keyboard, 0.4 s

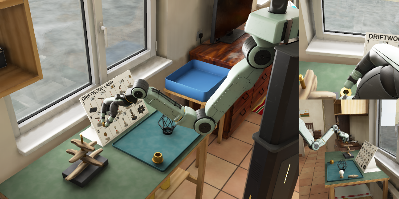R -218 939 1315, -37 88 -29, -60 1 80, 6, tips 19 38 148, 21 72 150, 8 54 76, -13 52 68. Base. Camera 1196, 0 53 85, 100 0 0

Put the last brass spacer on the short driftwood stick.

> a67 r17 s36 e4 x6 thumb 2 0 1
